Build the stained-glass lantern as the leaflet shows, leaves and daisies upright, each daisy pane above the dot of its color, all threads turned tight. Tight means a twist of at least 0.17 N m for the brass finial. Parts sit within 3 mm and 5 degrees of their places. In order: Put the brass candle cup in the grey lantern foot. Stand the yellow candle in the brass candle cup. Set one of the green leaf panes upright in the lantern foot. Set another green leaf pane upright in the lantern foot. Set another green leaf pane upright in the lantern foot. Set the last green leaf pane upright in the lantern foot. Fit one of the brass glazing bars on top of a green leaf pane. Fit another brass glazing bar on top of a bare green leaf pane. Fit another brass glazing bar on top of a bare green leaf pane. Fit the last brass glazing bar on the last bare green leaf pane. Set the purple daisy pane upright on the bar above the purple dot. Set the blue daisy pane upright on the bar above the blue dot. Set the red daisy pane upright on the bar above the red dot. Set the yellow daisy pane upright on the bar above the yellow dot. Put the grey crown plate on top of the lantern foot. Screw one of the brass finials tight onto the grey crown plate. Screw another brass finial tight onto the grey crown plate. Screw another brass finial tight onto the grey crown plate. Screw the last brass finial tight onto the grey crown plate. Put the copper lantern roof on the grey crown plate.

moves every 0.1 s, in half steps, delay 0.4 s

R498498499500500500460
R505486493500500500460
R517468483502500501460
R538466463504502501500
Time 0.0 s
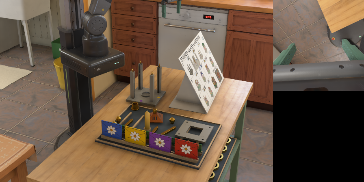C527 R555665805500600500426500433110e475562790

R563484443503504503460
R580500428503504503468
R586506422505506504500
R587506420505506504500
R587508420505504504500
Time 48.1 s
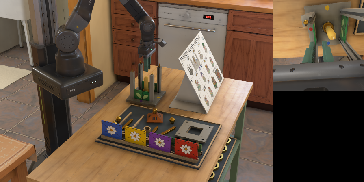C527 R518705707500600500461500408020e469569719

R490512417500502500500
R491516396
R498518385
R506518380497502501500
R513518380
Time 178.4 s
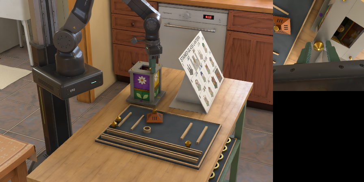C527 R524696682500600500482500598034e468569708

R497498501501384498500
R498498499501382498500
R498498499500384500500
R497500501500384500500
R497500501500382500500
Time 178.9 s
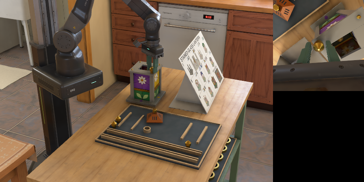C527 R524697682500600500432500573034e468569708

R498498499500382500500
R498498499500384500500
R498498499500384500500
R498500499500384500500
R498498499500384500500
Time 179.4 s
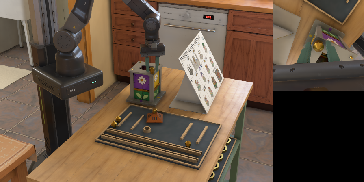C527 R524697682500600500404500474034e468569708

R497498501500382500500
R497498501500382500500
R498500499500384500500
R498500499500384500500
R498498499500382500500
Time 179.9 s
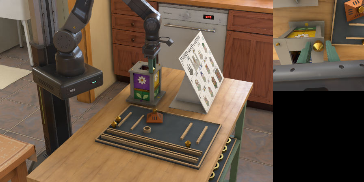C527 R524696682500600500478500403034e468569708

R497498501500382500500
R497498501501384498500
R498500499501384498500
R498500499500384500500
R498498499500408500466
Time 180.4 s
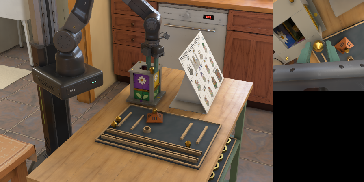C527 R524696682500600500576500435034e468569708

R498498499500454500500
hold
hold
hold
hold
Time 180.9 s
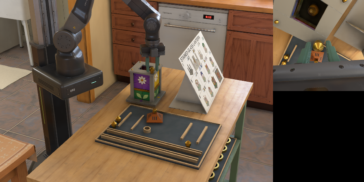C527 R524696682500600500597500524034e468569708

R497498501500526500500
R497500501500572500500
R497500501500602500500
R497498501500612500500
R497498501500614500500
R500498500500616500500
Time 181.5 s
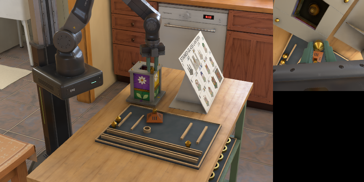C527 R524696682500600500598500518024e468569708

R500500500500616500500
R500500500500614500500
R500500500500614500500
R500498500500616500500
R500498500500616500500
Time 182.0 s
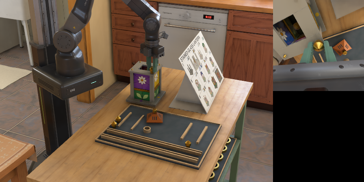C527 R523697682500600500567500426024e468569708

R500498500500614500500
R501500498500614500500
R501500498500614500500
R499500497500616500500
R499498497500616500500
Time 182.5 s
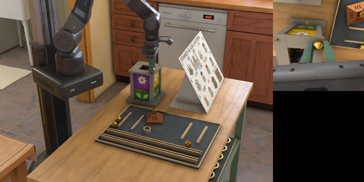C527 R523697682500600500468500405024e468568708

R499498497500614500500
R499498497500614500500
R499500497500616500500
R499500497500616500500
R498500499500614500500
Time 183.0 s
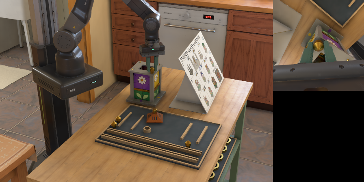C527 R524697682500600500402500483024e468568708

R496498499500614500500
R496498499500590500500
R496498499500544500500
hold
hold
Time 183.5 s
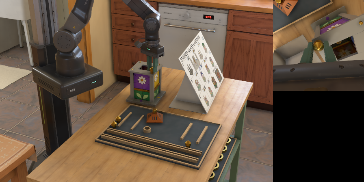C527 R524697682500600500437500578024e468569708

R496498499500500500510
hold
hold
hold
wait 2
R498500499500492500500
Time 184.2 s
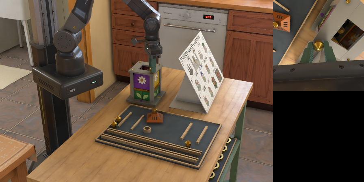C527 R524697682500600500474500596024e468569708

R498500499500452500500
R498498499500408500500
R497498501500386500500
R497498501500384500500
R498500499500384500500
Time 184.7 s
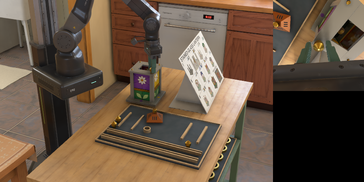C527 R524697682500600500471500596034e468569708

R498500499500382500500
R498498499500382500500
R497498501500382500500
R497498501500384500500
R498500499500384500500
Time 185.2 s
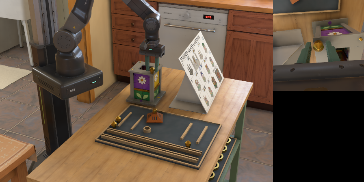C527 R524697682500600500405500530034e468569708

R498500499500382500500
R498498499500382500500
R497498501500384500500
R498498499500384500500
R498500499500382500500
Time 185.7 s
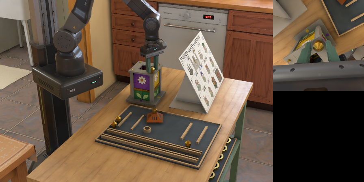C527 R524697682500600500429500429034e468569708

R498500499500382500500
R497498501500384500500
R497498501500384500500
R498498499500382500500
R498500499500382500500
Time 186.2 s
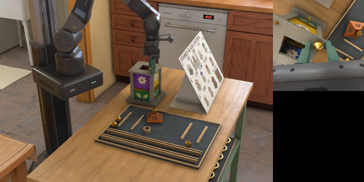C527 R524697682500600500530500405034e468569708

R498500499501384498500
R497498501501392498466
R498498499498430499500
hold
R497500501500496500500
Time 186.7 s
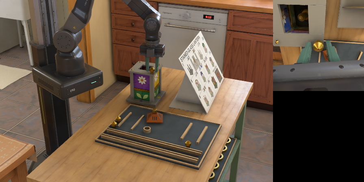C527 R524697682499600500598501482034e468569708

R497498501
hold
R497498501500508500500
R497498501500548500500
R497498501500590500500
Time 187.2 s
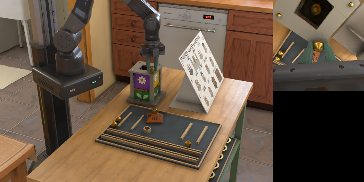C527 R524697682500600500594500534024e468569708

R497498501500612500500
R497498501500614500500
R498498499500614500500
R498498499500616500500
R500498500500616500500
